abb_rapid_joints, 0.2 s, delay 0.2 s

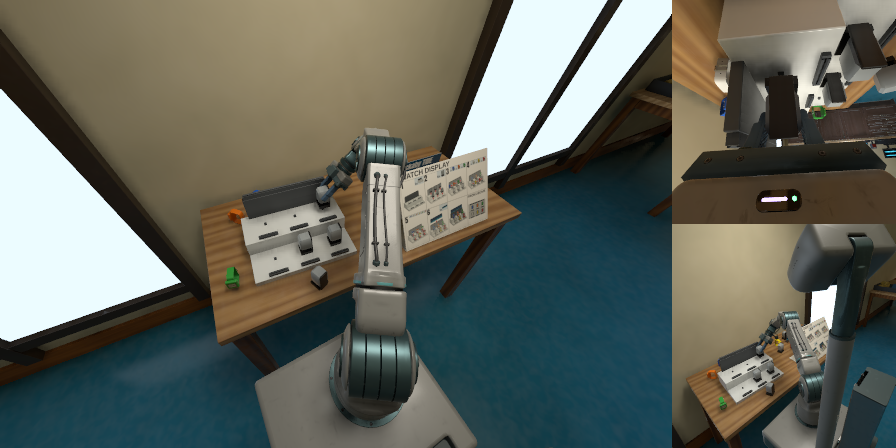R joints 33 61 5 63 37 80 53, 649 -181 164, 8 70 -71, -99 12 0, 41. Torso joints 597. Base. Camera -7 113 787, 59 -32 -74, -47 -88 0
MoveAbsJ [33.3,60.6,5.3,62.7,36.6,80.2,52.7], vmax, fine, tool0;
g_MoveTo 41.3;
Set_torso [596.8];
Set_base [0.0,0.0,0.0];

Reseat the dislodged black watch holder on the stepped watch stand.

MoveAbsJ [33.1,61.9,5.3,62.9,36.7,78.9,51.9], vmax, fine, tool0;
g_MoveTo 30.6;
Set_base [-0.1,0.0,0.0];
